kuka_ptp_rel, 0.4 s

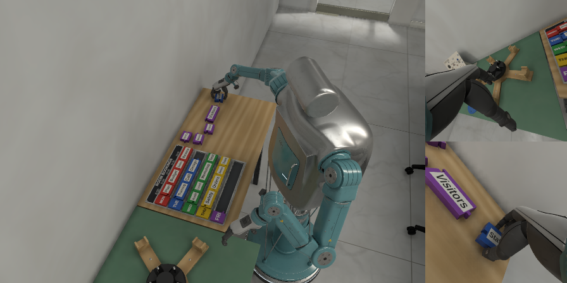R joints -30 51 41 50 98 -43 -55, 174 -752 18, 1 0 -100, 91 -41 0, 35, tips 15 12 124, 15 81 126, 7 44 74. L joints 20 27 -10 140 22 -110 29, 402 237 227, 0 0 -100, -100 0 0, 96, tips 15 12 123, 21 -106 124, 4 -106 125. Torso joints 374. Base. Camera 655 804 1450, -18 -64 -75, -96 29 -2

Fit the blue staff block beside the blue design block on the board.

R: GRIP(15.4)
R: SET_thumb({thumb_x 0.1, thumb_y 5.1, thumb_z 0.0})
R: SET_index({index_x 0.0, index_y -6.9, index_z 0.0})
